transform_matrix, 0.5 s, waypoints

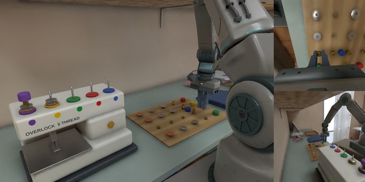R 418 -310 81, 1 0 -100, 100 8 1, 13. Base. Camera -44 329 418, 79 -51 -34, -55 -83 -2
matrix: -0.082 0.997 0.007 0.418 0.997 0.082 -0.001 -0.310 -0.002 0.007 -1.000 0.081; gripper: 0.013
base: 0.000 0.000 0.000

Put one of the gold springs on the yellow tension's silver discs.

matrix: -0.082 0.997 0.007 0.451 0.997 0.082 0.004 -0.143 0.004 0.007 -1.000 0.191; gripper: 0.007
